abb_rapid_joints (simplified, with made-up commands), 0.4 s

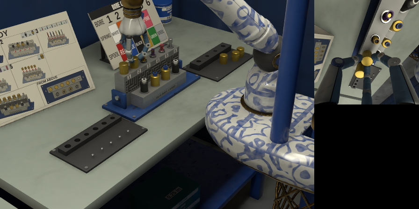R joints -53 40 -61 98 39 66 168, 524 91 170, 1 1 -100, -99 12 0, 24, tips 0 -19 146, 19 10 147, -16 11 146. Torso joints 543. Base. Camera -531 1280 938, 54 -67 -52, -78 -62 -1
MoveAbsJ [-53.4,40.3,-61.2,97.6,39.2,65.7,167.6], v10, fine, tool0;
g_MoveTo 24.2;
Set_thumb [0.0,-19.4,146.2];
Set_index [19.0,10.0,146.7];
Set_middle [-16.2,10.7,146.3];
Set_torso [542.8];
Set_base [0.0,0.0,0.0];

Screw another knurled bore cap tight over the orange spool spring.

MoveAbsJ [-49.6,36.0,-54.4,96.7,32.8,64.5,140.9], v80, fine, tool0;
g_MoveTo 28.8;
Set_thumb [0.0,-22.2,146.0];
Set_index [20.9,11.3,146.4];
Set_middle [-18.9,12.2,146.0];
Set_base [0.0,-0.1,0.0];
